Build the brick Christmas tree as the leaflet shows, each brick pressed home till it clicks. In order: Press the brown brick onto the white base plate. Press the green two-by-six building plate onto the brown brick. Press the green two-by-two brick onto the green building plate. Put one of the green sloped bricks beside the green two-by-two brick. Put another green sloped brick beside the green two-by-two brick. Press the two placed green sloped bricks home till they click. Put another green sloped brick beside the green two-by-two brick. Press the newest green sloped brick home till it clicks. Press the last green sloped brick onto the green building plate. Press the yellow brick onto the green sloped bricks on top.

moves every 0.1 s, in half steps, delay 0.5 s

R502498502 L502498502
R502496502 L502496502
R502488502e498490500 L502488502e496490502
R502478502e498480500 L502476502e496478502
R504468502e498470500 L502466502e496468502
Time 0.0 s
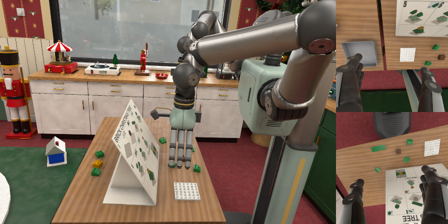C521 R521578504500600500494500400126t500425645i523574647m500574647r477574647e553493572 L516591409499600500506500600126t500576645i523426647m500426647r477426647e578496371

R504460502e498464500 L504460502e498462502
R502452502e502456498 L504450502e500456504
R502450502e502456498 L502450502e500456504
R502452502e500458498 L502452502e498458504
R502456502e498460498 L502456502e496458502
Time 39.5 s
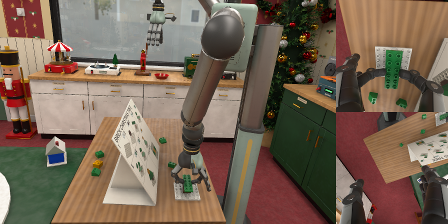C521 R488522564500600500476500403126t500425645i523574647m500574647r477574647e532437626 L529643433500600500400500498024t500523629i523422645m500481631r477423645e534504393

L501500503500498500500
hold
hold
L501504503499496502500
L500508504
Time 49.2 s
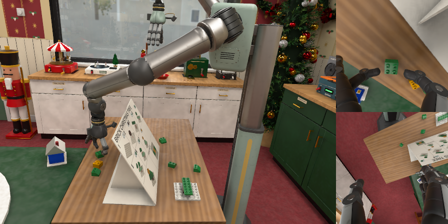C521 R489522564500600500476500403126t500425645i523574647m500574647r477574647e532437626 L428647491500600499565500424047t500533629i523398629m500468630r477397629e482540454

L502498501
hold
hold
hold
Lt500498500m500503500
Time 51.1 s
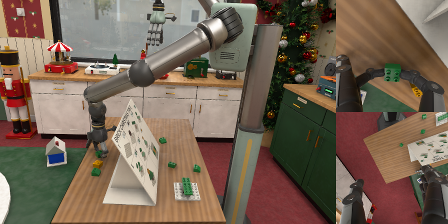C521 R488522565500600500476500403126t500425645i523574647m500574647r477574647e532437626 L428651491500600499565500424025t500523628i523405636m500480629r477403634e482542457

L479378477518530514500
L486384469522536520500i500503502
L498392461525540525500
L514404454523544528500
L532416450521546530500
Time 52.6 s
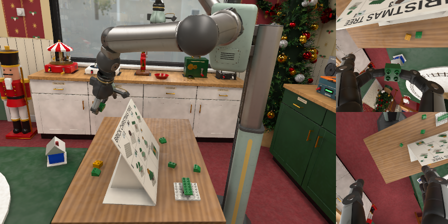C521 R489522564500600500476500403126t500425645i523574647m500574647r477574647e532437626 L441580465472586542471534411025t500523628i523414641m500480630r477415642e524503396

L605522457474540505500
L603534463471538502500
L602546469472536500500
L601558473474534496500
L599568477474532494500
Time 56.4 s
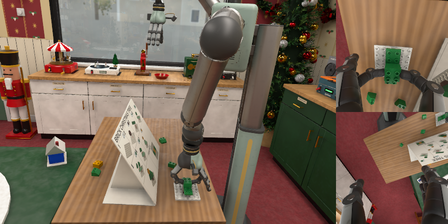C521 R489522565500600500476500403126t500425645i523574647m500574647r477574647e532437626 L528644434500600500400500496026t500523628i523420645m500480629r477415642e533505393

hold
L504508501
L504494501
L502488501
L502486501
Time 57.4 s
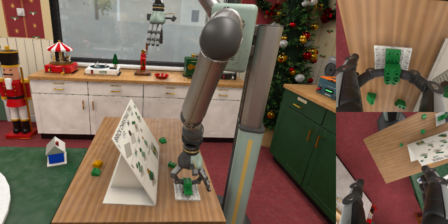C521 R488522564500600500476500403126t500425645i523574647m500574647r477574647e532437626 L528643433500600500400500496025t500523628i523420645m500480630r477415642e534505393

hold
L502500501
hold
hold
hold
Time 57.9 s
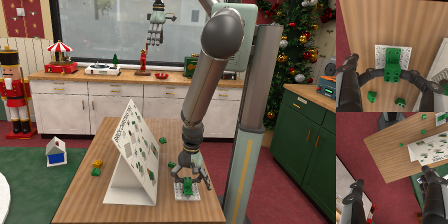C521 R489522565500600500476500403126t500425645i523574647m500574647r477574647e532437626 L528642434500600500400500496025t500523628i523420645m500480630r477415642e534504393

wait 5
L503500503498498499500
hold
L502502501
L502504501
L504504501
L504504501
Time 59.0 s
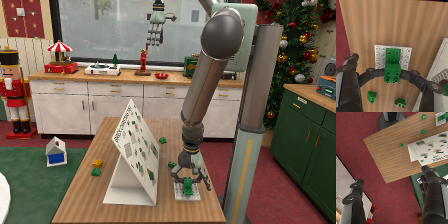C521 R489522564500600500476500403126t500425645i523574647m500574647r477574647e532437626 L528642434500600500400500496025t500523628i523420645m500480630r477415642e534504393

L502508501
L502512501
L502516501
L502520501
L502522501m500524486
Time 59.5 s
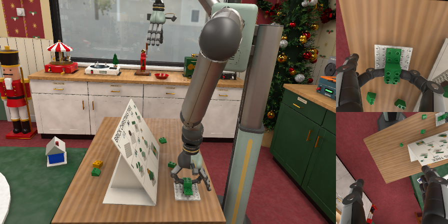C521 R489522564500600500476500403126t500425645i523574647m500574647r477574647e532437626 L528644434500600500400500495025t500523628i523420645m500480630r477415642e533506394

L502524501
L504524501500500500500
L504522501m500525490
hold
hold
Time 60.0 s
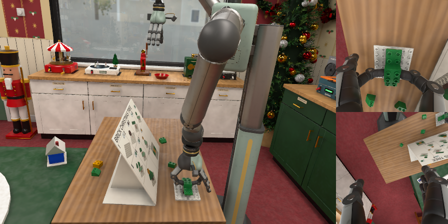C521 R489522565500600500476500403126t500425645i523574647m500574647r477574647e532437626 L528645434500600500400500495026t500523627i523420645m500479628r477415642e532507394

L504510501t500493498m500514496
L504500501t500501500m500501501
L502500501
L502500501m500499500
L502498501t500501500
L504494501t500501500m500499499
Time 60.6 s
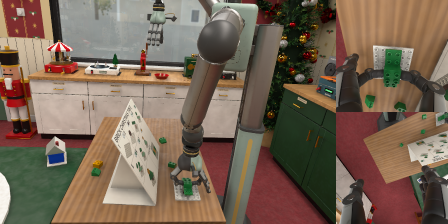C521 R489522565500600500476500403126t500425645i523574647m500574647r477574647e532437626 L528646434500600499400500495027t500523625i523420645m500478627r477415642e532508394

L504490501t500505501i500499499m500495500r500499499
L502484501t500509503i500488493m500491501r500491494
L501478503i500487492m500492502r500490493
L502474505500498500500t500505502i500487491m500495502r500489492
L503470514500490500500t500502501i500489492m500498502r500490493
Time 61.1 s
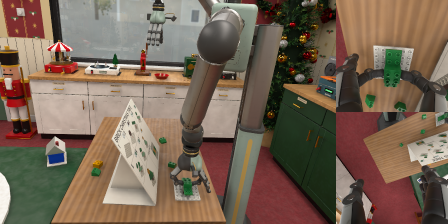C521 R489522564500600500476500403126t500425645i523574647m500574647r477574647e532437626 L528645434500600500400500495029t500525625i523420645m500478628r477415642e532507394

L505464530500480500500i500490492r500492493
L508462546498468499500
L511466558496458499500r500497497
L516480558496454499500i500496496
L520492553498450499500i500496496r500496496
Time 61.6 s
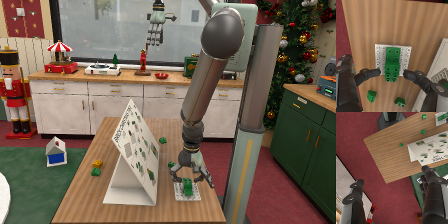C521 R489522564500600500476500403126t500425645i523574647m500574647r477574647e532437626 L528641434500600500400500494046t500533628i523408637m500469629r477406636e535504393

L523504546498446499500r500496496
L527512541498442499500
L529520541497440501500r500496496
L528524543499440502500
L526526549501440503500e469554524
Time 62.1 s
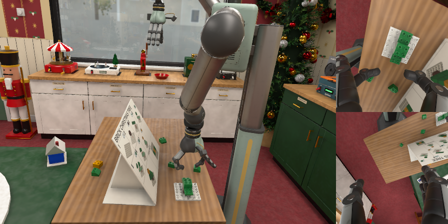C521 R489522565500600500476500403126t500425645i523574647m500574647r477574647e532437626 L531633446501600498407500463047t500534628i523401632m500468630r477401632e533504393

L526528555501440503500
L517526554501448503500
L515524549501458503500r500496496
L508520535501470503500
L507518520500480500500
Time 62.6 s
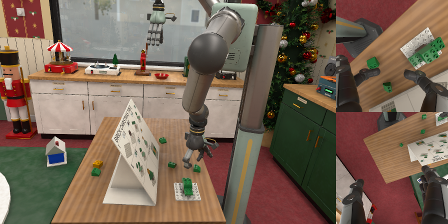C521 R489522564500600500476500403126t500425645i523574647m500574647r477574647e532437626 L537637458501600498440499420047t500534628i523401632m500468630r477401632e527516397

L503512508
Lr500496496
hold
hold
L506506502502500501500r500496496
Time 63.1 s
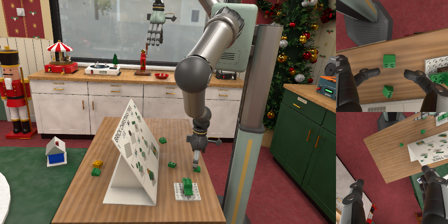C521 R488522565500600500476500403126t500425645i523574647m500574647r477574647e532437626 L541644471500600500480499402047t500534628i523401632m500468630r477401633e521531404

L508514501
L508520501
L506524502r500496496
L504522501
L502518501
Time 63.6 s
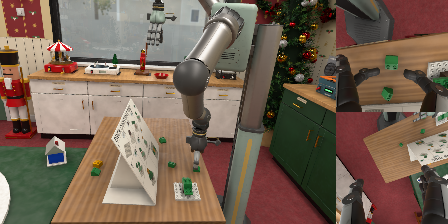C521 R489522564500600500476500403126t500425645i523574647m500574647r477574647e532437626 L541646472500600500484500401047t500534628i523401632m500468630r477402633e520533405

L502510501
L502504501r500494494
hold
Lr500496496
Lr500496496
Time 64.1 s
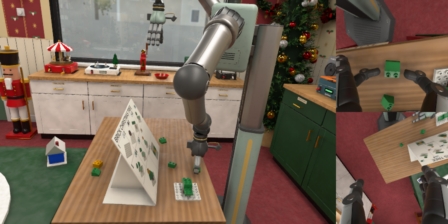C521 R489522564500600500476500403126t500425645i523574647m500574647r477574647e532437626 L542651472500600500484500401047t500534628i523401632m500468630r477402633e520536407

hold
Lt500499500i500496497m500502500r500496496
Lt500496500m500505500
Lt500492500m500508500
Lt500489500m500510500
Lt500488500m500511500
Lt500499499m500502499r500496496
Lt500496497i500503503m500509495r500498498
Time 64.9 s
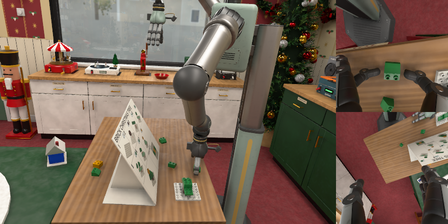C521 R489522564500600500476500403126t500425645i523574647m500574647r477574647e532437626 L542653472500600500484500401047t500533628i523401632m500469630r477402633e520537407

Lt500490494i500506505m500519489r500501500
L502498501500502500500t500486493i500506505m500523487r500503503
L499488497500508500500i500506505m500521488r500504503
L495478490500514500500t500485493i500506505m500524487r500504503
L486468475501526498500i500506505
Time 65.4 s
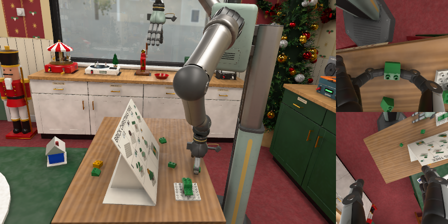C521 R489522564500600500476500403126t500425645i523574647m500574647r477574647e532437626 L542653472500600500484500401028t500524629i523397629m500478631r477402633e520537407

L477460461501540496500t500485493i500506504r500504503
L469454453501550496500r500502502
L469452449501556498500i500503502
L469454447502556501500i500504502
L470458450502556501500
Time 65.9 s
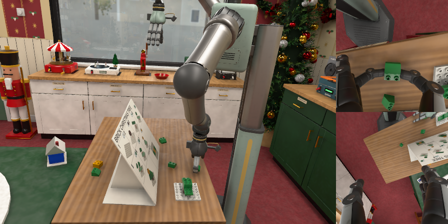C521 R489522565500600500476500403126t500425645i523574647m500574647r477574647e532437626 L541650471500600500478500402025t500523628i523405636m500480629r477408638e520534406

L475462449502554501500
L479466451502552501500i500504502r500499499
L482474448501550503500i500505502
L489482442499546502500
L495492436499542504500i500504502
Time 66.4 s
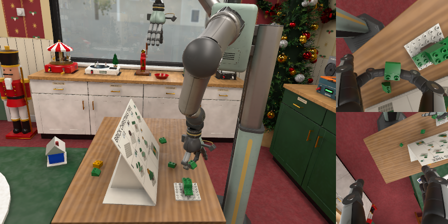C521 R488522564500600500476500403126t500425645i523574647m500574647r477574647e532437626 L533638458503600501437503422025t500523628i523412641m500480630r477412641e526516397

L502504434500540504500
L508514436500536504500
L509520443499530502500e514490497
L509522461499522502500e507504498
L504520480499516502500
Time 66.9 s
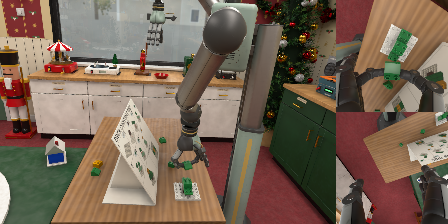C521 R489522564500600500476500403126t500425645i523574647m500574647r477574647e532437626 L527630443502600501408503461025t500523628i523419644m500480630r477415643e536500393

L505512493
L504502500500502500500
hold
hold
hold
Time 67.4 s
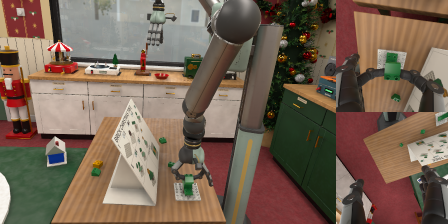C521 R489522564500600500476500403126t500425645i523574647m500574647r477574647e532437626 L528635427500600500400500491025t500523628i523421645m500480630r477416643e541495392

hold
hold
hold
hold
L504506501
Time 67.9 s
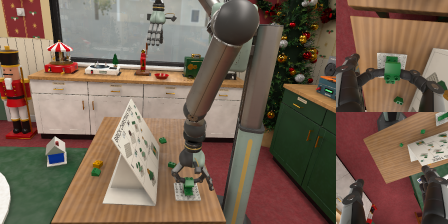C521 R489522565500600500476500403126t500425645i523574647m500574647r477574647e532437626 L529636426500600500400500495025t500523628i523421645m500480630r477416643e541496392

L506514502500498500500
L504518501
L501520503499498502500
L502518507
L503512510
L503510508
L503508503
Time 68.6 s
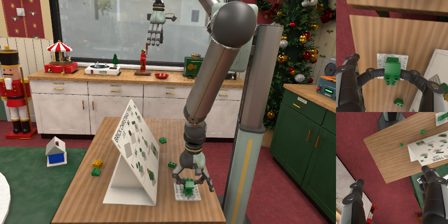C521 R489522565500600500476500403126t500425645i523574647m500574647r477574647e532437626 L529638426500600500400500494025t500523628i523421645m500480630r477416643e540498392

L502506501
L502504501
L502504501
L502502501
L502502501
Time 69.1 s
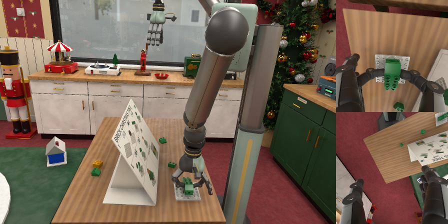C521 R489522564500600500476500403126t500425645i523574647m500574647r477574647e532437626 L529643427500600500400500493025t500523628i523421645m500480630r477416643e536502393

hold
hold
L502498501
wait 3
Lt500491496i500501500m500516493r500497498
L502500501t500498499i500501500m500503499r500499500
Lt500501500i500499500m500500501
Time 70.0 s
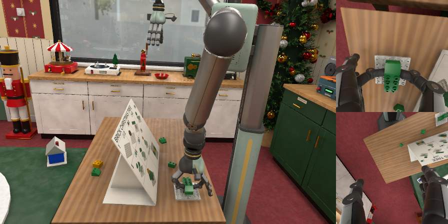C521 R489522564500600500476500403126t500425645i523574647m500574647r477574647e532437626 L529644427500600500400500494025t500523628i523421645m500480630r477416643e536503393

Li500499500m500499500
Lt500501500
Lt500501500m500500499r500501501
Lt500505501i500496498m500496500r500497498
L501500503t500509501i500487493m500491500r500491494
Lt500510501i500486492m500489500r500489493
Lt500506500i500488492m500493500r500492494
L502498501t500502500i500492494m500497500r500490492
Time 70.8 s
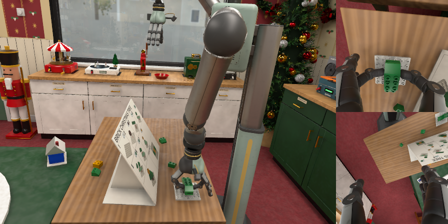C521 R489522565500600500476500403126t500425645i523574647m500574647r477574647e532437626 L529644427500600500400500494029t500525628i523421645m500478630r477415643e536503393

Li500491493
Li500492494
Lr500493494
L502496501r500496496
Li500498498r500496496
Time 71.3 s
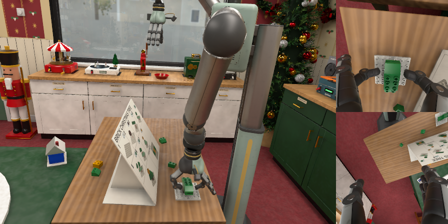C521 R489522564500600500476500403126t500425645i523574647m500574647r477574647e532437626 L529644427500600500400500494048t500534629i523407637m500468630r477408638e535503393

L502494501r500498498
L504488501
L504482501
L501476503
L501472509500502500500
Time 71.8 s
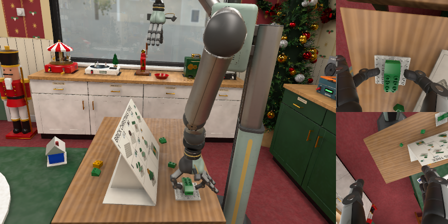C521 R489522564500600500476500403126t500425645i523574647m500574647r477574647e532437626 L529644427500600500400500494048t500534629i523399631m500468630r477399631e535503393

L501468524501506498500
L497466551501512498500
L492472585503518499500
L482486611503526499500
L470504615503534499500
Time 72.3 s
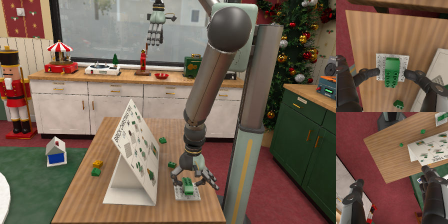C521 R489522564500600500476500403126t500425645i523574647m500574647r477574647e532437626 L529640428500600500400500494048t500534629i523399631m500468630r477397629e537500392

L463518606502538501500
L457530599499538502500
L462534592497534501500e411586562
L471534579497524501500e423572564
L480530561497514503500
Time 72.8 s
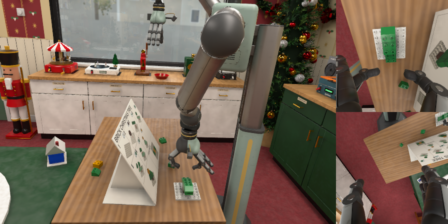C521 R489522565500600500476500403126t500425645i523574647m500574647r477574647e532437626 L526634448501600502401501511048t500534629i523399631m500468630r477397629e534504393

L494524538
L499518519
L502510507
hold
L502500501
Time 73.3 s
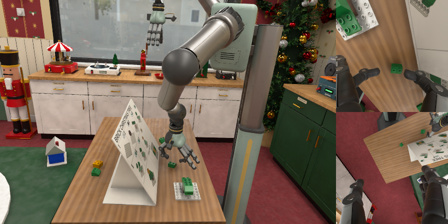C521 R488522565500600500476500403126t500425645i523574647m500574647r477574647e532437626 L515643473501600501408500540048t500534629i523399631m500468630r477397629e512526407

hold
hold
hold
L503504499
L501510498
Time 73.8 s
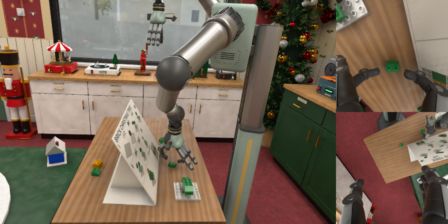C521 R489522564500600500476500403126t500425645i523574647m500574647r477574647e532437626 L514646476500600500409500541048t500534629i523399631m500468630r477397629e508532412

L503516499
L502520501
L501518503
L502512501
L504506501
L502502501
